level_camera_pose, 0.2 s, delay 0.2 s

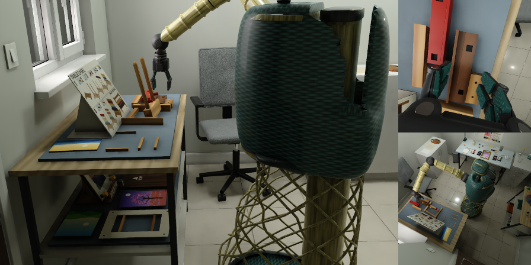R -210 459 2099, -3 100 8, 99 4 -10, 66. Base. Camera 1347, -1 33 95, 100 2 0
R448615775497600508599504490066 B500500500

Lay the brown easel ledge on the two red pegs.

R445623782500600509600500500066
